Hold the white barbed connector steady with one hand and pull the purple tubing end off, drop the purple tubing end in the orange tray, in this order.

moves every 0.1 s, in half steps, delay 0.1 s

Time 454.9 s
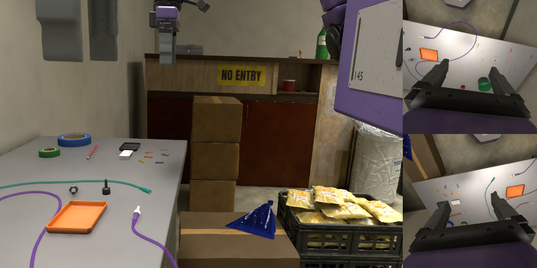C513 R479504458500600500500500400094e557420453 L473501326500600500500500400094e553421322

hold
R500502496500496500500 L500504502500496498500
R498508490500490500493 L500510508500488496493
R496518476500480500500 L500520518502478492500
R493530462500472500494 L501532530504470488494
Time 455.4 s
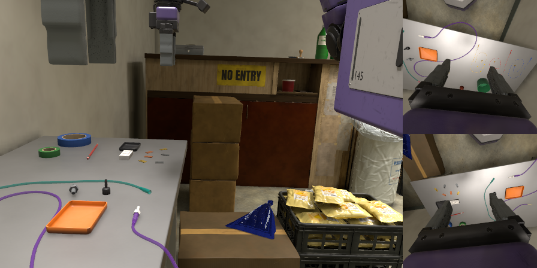C513 R478505457500600500504500400087e557420453 L474502327502600500504500400087e553421323

R491540452500466500500 L501542536504464484500
R491544446500464500494 L501548540504460484494
R491546446500464500500 L499548542504458484500
R491546446500464500494 L499548544504458484494
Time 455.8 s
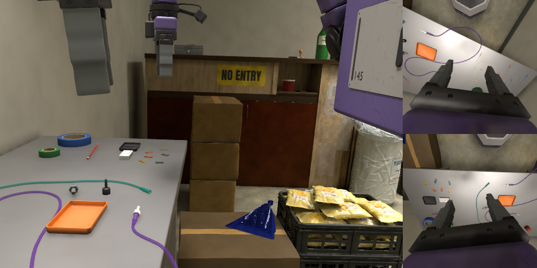C513 R477512449500600500524500403075e553421452 L474510334511599504527501404075e547425327

R491546444500464500500 L501548544504460484500
R491546444500462500494 L501550544504460484494
R491546444500462500500 L499550544504460484500
R491546446498464502494 L499548544504460484494
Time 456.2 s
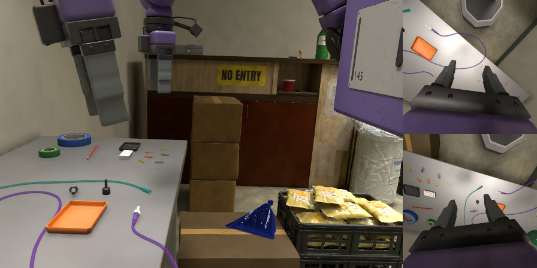C513 R475520439500600501546500411063e548424450 L474519342519598509551498414063e541430331

R491546446498464500500 L499548546504460484500
R493548446498464500494 L499548546504458484494
R493548448500464500500 L499548544504458484500
R493550448500464502494 L499548544504460486494
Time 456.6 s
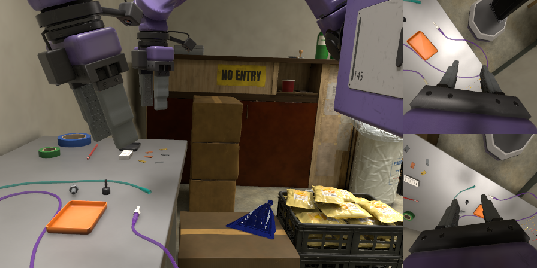C513 R473529429500600500565500424051e542429448 L473527350526595517571493429051e535437333

R491550448500462502500 L499548544504460486500
R493550448500462502497 L499548544504460484497
R493550450500464500500 L497548544504458484500
R493552450500464500500 L497550544504460484500
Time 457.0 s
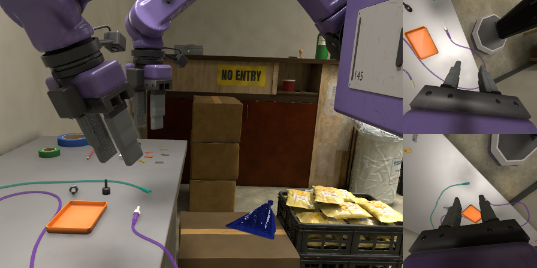C513 R472538420500600501581500441042e537434445 L473536358530592526585486449042e530443335

R493554450498464500500 L497550544504460484500
R495554450498464500500 L497548544504460484500
R495554454500464500500 L497548544504458486500
R495554456500464502500 L497548544504458486500
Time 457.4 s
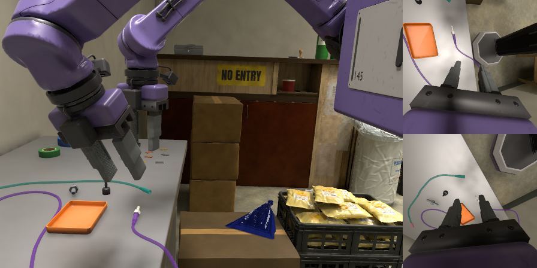C513 R471548411501600500592500461042e531441441 L473545366532588535593478472042e525450336

R495556456500462502500 L497550544504460484500
R497558458498464502500 L497550542504460484500
R499558462500464500500 L497546540504460484500
R499552468500464500500 L497542536504458486500
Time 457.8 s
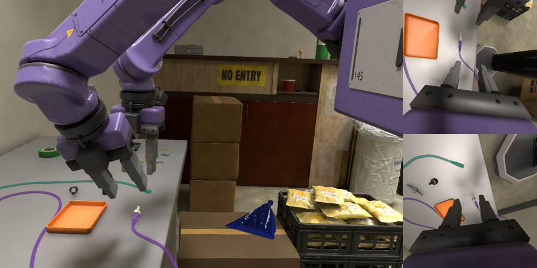C513 R470558403500600500599500483042e526449437 L472554374530584545595468496042e522457337

R500542476500468500500 L499532530502464486500
R502530484498474500500 L498522520502470490500
R500516492498482502500 L498512512502480494500
hold
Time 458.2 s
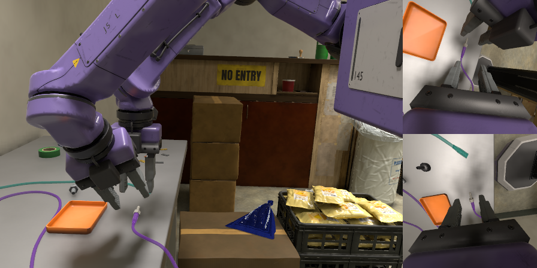C513 R470566399501600500600499503042e523456435 L472560379527581552591461515042e521462337

R500500498
hold
hold
R500502500500500500488 L500500500500500500490
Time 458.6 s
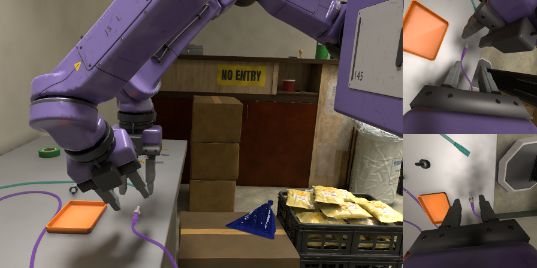C513 R470566399500600500600500505042e523457435 L471560379525581553590460518042e521462337

R502516494
R504530488500502500500 L500500500500502500500
R504546486 L500498498
R502550490500504500500 L500498498500504500500
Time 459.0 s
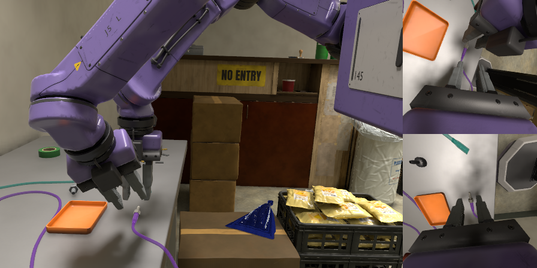C513 R470569397500600500600500504030e522459434 L471560379526581553590460517032e521462337

R502544494
R500530498
L502500500500502500500
hold
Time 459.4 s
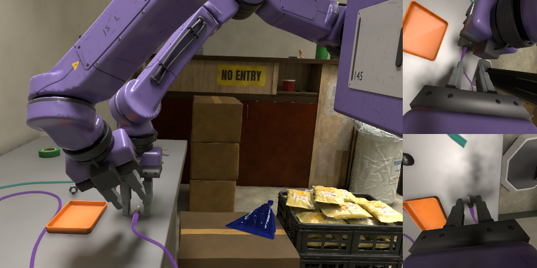C513 R470577396500600500600500503030e521464432 L471560379526581553590460516032e520462337

hold
hold
R500500500500500500470
hold
hold
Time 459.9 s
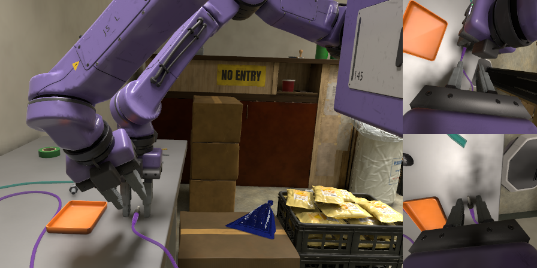C513 R470577396500600500600500503021e521465432 L472560379527581553590460515032e520462337

hold
R500498500494500500500 L500502504500500500497
R500496500482500498500 L500506510500500500497
R500492498470500499500 L498516524
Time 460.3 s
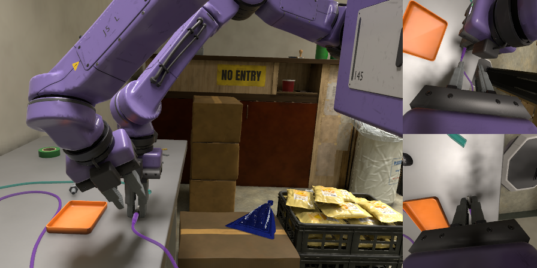C513 R470577396500600498600500503012e521465432 L472560379527581553590460515029e520462337

R502488498462500499500 L499530542
R502488498462500499500 L499542550
R500492498468500499500 L499550546
R500498498478500498500 L499548534
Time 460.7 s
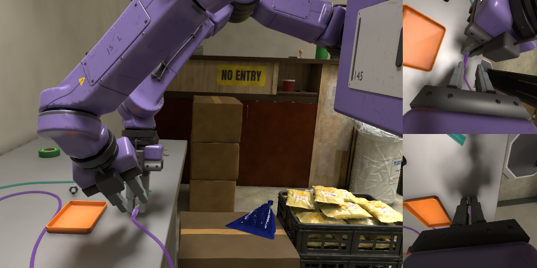C513 R470575396501597476600500503012e519464445 L471566386527581553590460515029e520467340

L498538518
L500524508
hold
hold
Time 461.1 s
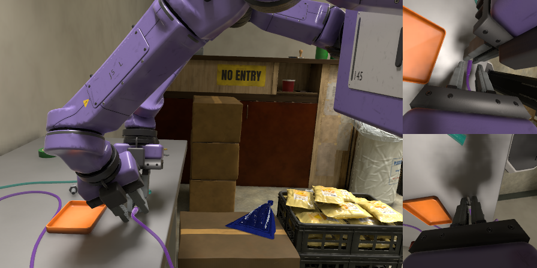C513 R470575396501595469600500503012e519466451 L471572389527581553590460515029e519475342

L500500500
L500500500500500500471
hold
hold
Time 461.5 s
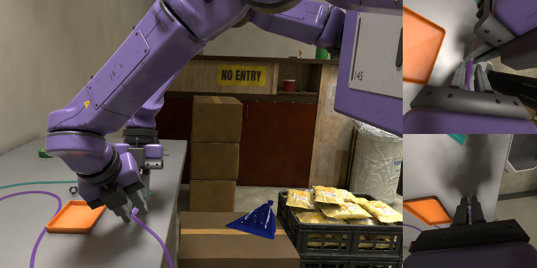C513 R470575396501595469600500503012e519466451 L471573389527581553590460515010e519475342

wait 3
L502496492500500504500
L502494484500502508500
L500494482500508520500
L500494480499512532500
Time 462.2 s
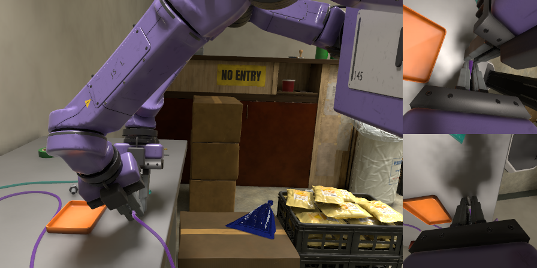C513 R470575395501595469600500503012e519466451 L471572389525581553591462515009e519473342

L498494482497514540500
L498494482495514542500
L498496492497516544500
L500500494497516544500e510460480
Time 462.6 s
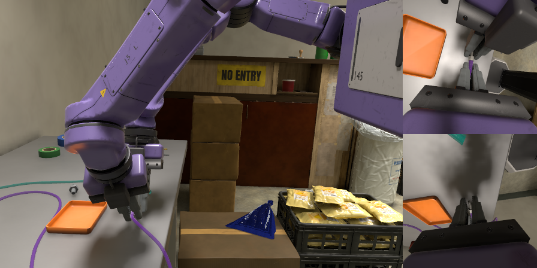C513 R470575396501595469600500503014e519467452 L471571386510585551598483508009e521464341

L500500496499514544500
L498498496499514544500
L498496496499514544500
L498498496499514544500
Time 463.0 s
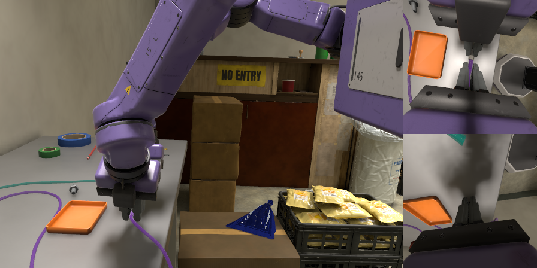C513 R470575396501595469600500503006e519467451 L470571385491586550599511499009e522458336

L498498494499514542500
L498496492499514540500
L498496492499510528500
hold
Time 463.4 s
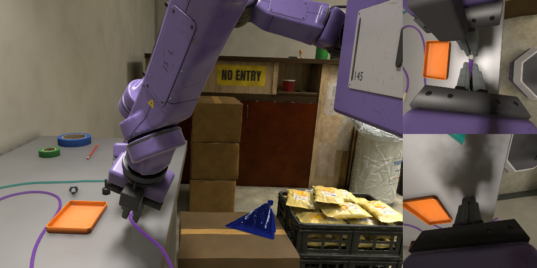C513 R470575395501595469600500503006e519466452 L470571385473582551593537491009e520460320

hold
hold
L500498496
R500500500500500500500
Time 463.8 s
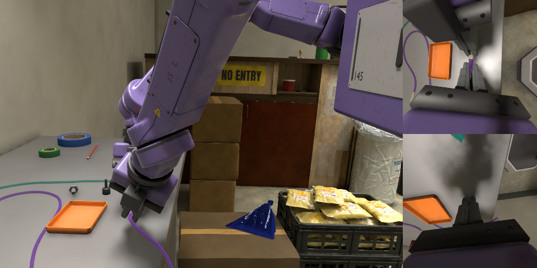C513 R470575395501595469600500503005e519466452 L470571385469580551590542489009e520462314

hold
hold
hold
hold
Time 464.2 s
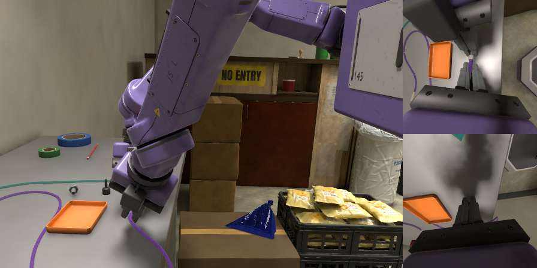C513 R470574395501595468600500503005e519466452 L470571384469580551590543489009e520462314

R500500500
hold
hold
hold
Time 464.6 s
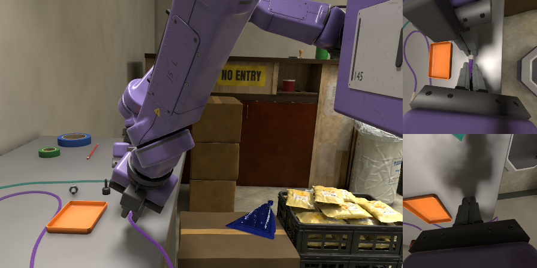C513 R470574395501595468600500503005e519466451 L470571384469580551590542489009e520462314

hold
R500500500
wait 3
R500500500500500500516
hold
hold
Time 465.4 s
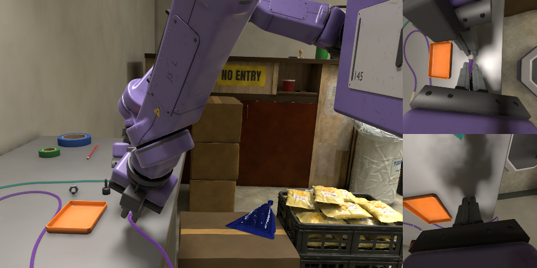C513 R470574395501595469600500503014e519466451 L470571384469580551590542489009e520462314

hold
L502500504500502502500
L500502508500504508500
L500504514500506516500
L498504520500506522500
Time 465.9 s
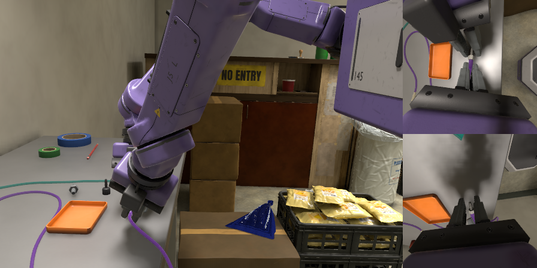C513 R470574395501595469600500503021e519466451 L470571385468580552589544488009e520463313

L496504522500506524500
L496502520500506520500
L498502516500504514500
L500500510500502508500
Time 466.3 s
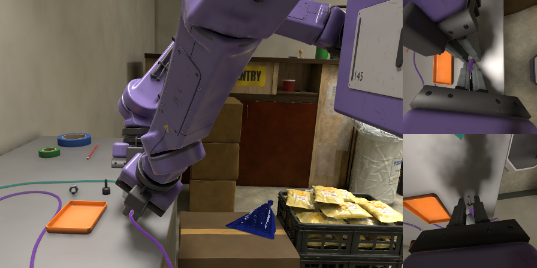C513 R470574394501595469600500503021e519466451 L470572388460575553582555484009e519473305

hold
L500500500
hold
R500500500500500500478
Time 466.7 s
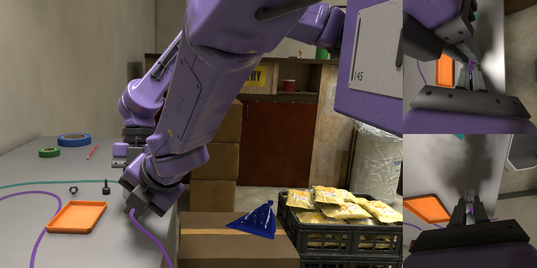C513 R470574395501595469600500503022e519466451 L470572389458573553580558484009e519475304

hold
hold
hold
hold
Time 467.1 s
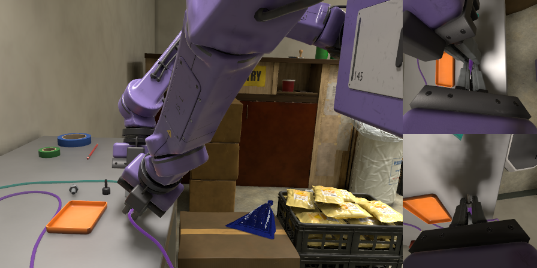C513 R470574395501595469600500503014e519466451 L469572389457573553580558484009e519475304

L504500502500502500500
hold
hold
hold
hold
hold
hold
hold
hold
R498498500
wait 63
R498498500500500500515
R498498500500500500505
hold
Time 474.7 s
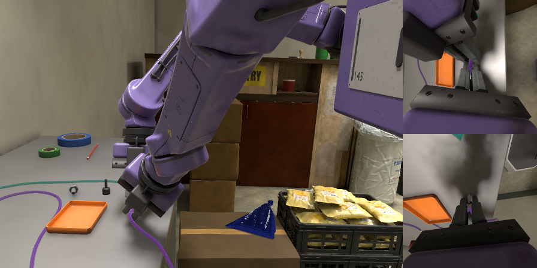C513 R470574395501595469600500503016e519466451 L469572389457573553580558484009e519475304

L500500500
R500500502
R500504508
R498508516
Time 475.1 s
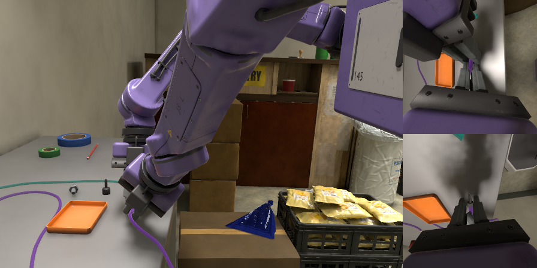C513 R470574395501595469600500503019e519466451 L470572389458573553580558483009e519475304

hold
hold
hold
R500500500502500500481
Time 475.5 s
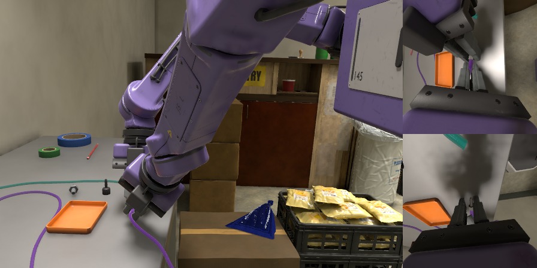C513 R470575397501595469600500503019e519467453 L470572390458573553580558483009e519475304

hold
hold
hold
hold
hold
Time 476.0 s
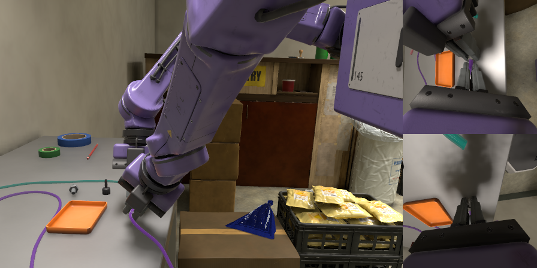C513 R470575397501595469600500503011e519467452 L469572389458573553580558484009e519475304

L502498494500500498500
L502496488500498492500
L504498486500496480500
L506498488499490466500
L504500490499486460500
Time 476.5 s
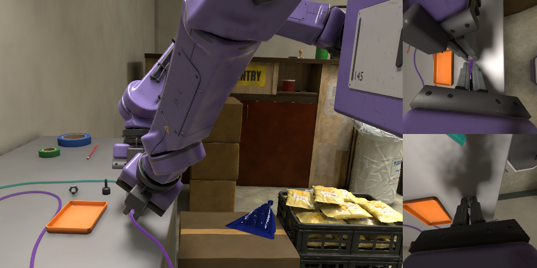C513 R470575396501595469600500503011e519467452 L470572388462576553584552485009e519472306

L502498490499484456500
L500498488499484456500
L500496488499484456500
L500496488497484456500
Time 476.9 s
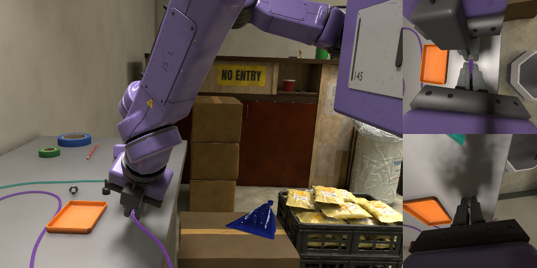C513 R470575396501595468600500503011e518467452 L470572388480583552596528493009e521459328

L502496488497484456500
L502496488497486456500
L502498490497486456500e492528512
L504498488499486456500
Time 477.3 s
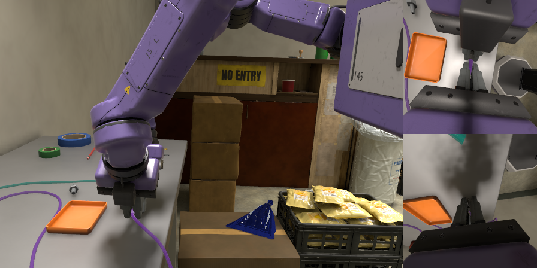C513 R470575395501595468600500503011e518467452 L471571388498586551600501502009e523459341

R498502510 L504498488499486458500
L502498488497490470500
hold
hold
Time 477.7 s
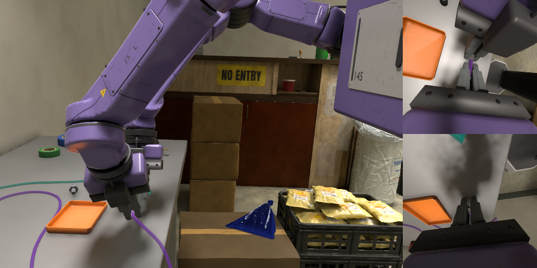C513 R470575395501595468600500503011e519467452 L471571387514584552597479509009e520465341

hold
hold
L500498490498506514500
L500498488497510530500
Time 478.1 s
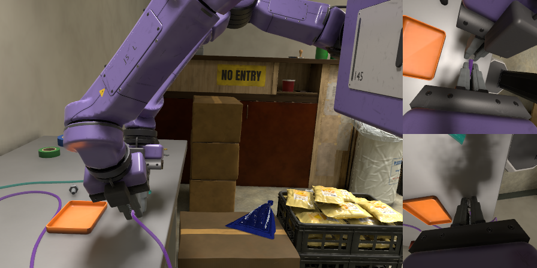C513 R470575395501595468600500503011e519467452 L471571387514584552597478510009e520466341

L498498488497514542500
L500496488495516544500
L498496488495516544500
L498496486495514544500
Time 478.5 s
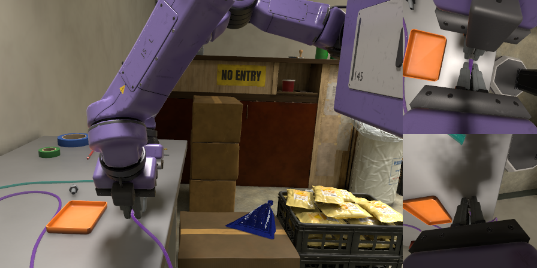C513 R470575396501595468600500503011e518467452 L471571387496586551600503502009e522460339

L498496486497514544500
L498498486497514544500
L500498486497516542500
L498496486497514540500
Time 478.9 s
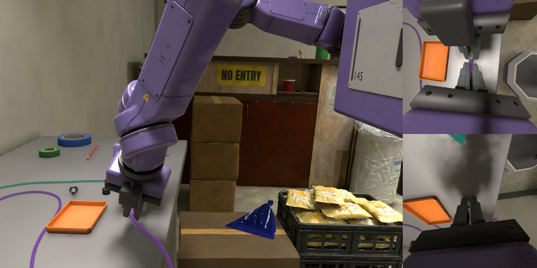C513 R470575396501595468600500503011e518467452 L470571387477583551595530493009e521457329

L498494488499510528500
hold
hold
hold
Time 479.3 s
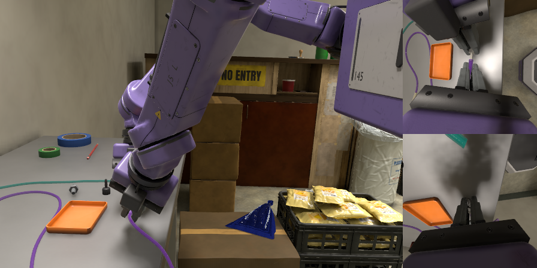C513 R470575397501595469600500503011e519467452 L470571385468579552589544488009e520464312

hold
L500496488
L500492476
R502500500512500502500 L499488466500498498500
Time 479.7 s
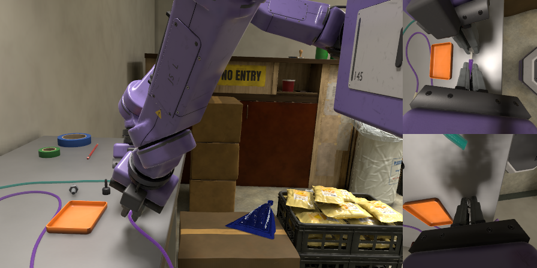C513 R470575397501595469600500503011e519467452 L470570384468579552589544488009e520463312

R502502502526500502500 L495486464500494492500
R502506502536500501500 L483484464502492486500
R500508502540502501500 L469478467502488482500
R500508502534502501500 L454478475502486480500
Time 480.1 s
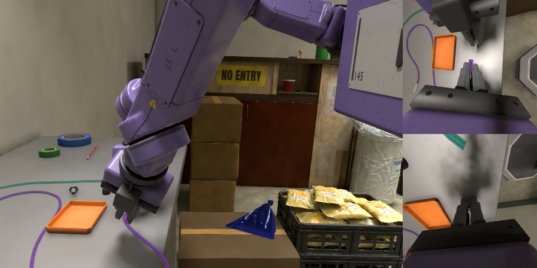C513 R470576397501599484600500503011e519465444 L468568377470580551591539492009e522459312

R498506502526500502500 L446480487502486480500
R500502502516500502500 L442486501502486480500
R500500502508500502519 L442492511502486480500
R500500500502500500500 L444500521502486480500
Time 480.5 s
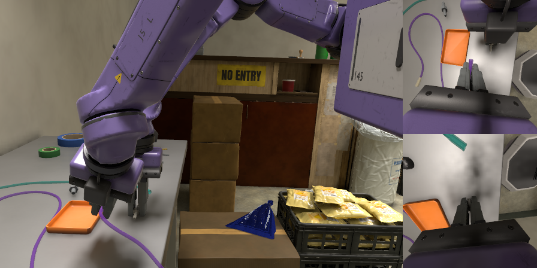C513 R470577397500600499600500502011e521465433 L459564375476583550596527500009e523454326

R500498500 L447504529502486480500
R500488504 L453510537502486480500
R500472510 L457516543502484480500
R500452522 L465522547502484480500
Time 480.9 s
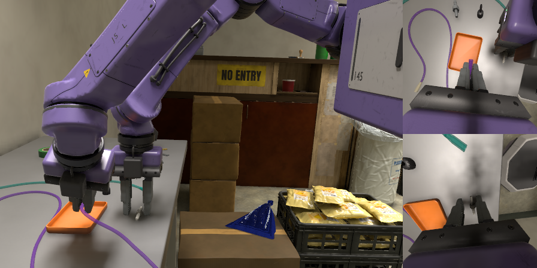C513 R470576398500600500600500502030e521464432 L449566381483585549599514509009e521462338

R501436536 L473526547502486480500
R499430552 L483530542502488484500
R499434562 L491530534502490488500
R499446566 L494526522
